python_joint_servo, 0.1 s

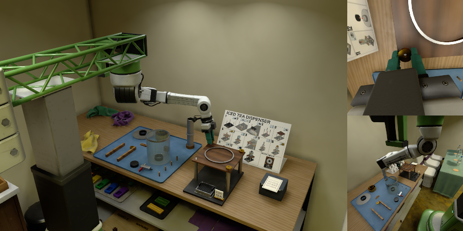R joints -26 66 96 89 -71 -73 21, 761 -241 179, 1 -22 -98, -100 -8 1, 27. Torso joints 612. Base. Camera -685 -869 1073, 77 47 -42, 51 -86 -2
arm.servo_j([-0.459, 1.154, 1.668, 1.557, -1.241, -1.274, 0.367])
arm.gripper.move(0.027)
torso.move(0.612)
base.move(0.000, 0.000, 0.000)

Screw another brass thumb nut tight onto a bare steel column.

arm.servo_j([-0.461, 1.145, 1.672, 1.550, -1.234, -1.266, 0.373])
arm.gripper.move(0.000)
